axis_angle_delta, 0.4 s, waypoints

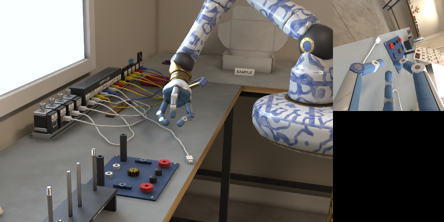R 437 212 79, -13 88 -45, 83 35 45, 26, tips 0 -21 146, 18 10 146, -18 11 146. Base. Camera 111 1491 527, 25 -92 -31, -96 -27 2

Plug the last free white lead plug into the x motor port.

position: -5.4 6.3 -3.9; rotation: -0.41 -0.13 0.90 19.4; gripper: 2.6; thumb: 0.0 0.0 0.0; index: 0.0 0.0 0.0; middle: 0.0 0.1 0.0
base: 0.0 0.0 0.0
